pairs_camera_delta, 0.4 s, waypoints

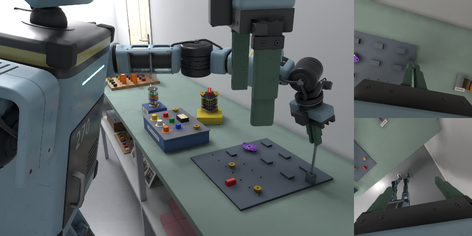R 82 -27 340, 4 93 37, -2 38 -93, 110. L 396 62 855, 33 83 46, 39 32 -86, 7. Base. Camera 547, -4 -93 -37

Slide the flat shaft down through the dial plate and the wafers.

R: position x=+0 y=+0 z=+0 | L: position x=-6 y=-41 z=-12 grip=-7 | base forward=+0 left=+0 turn_left=+0.0
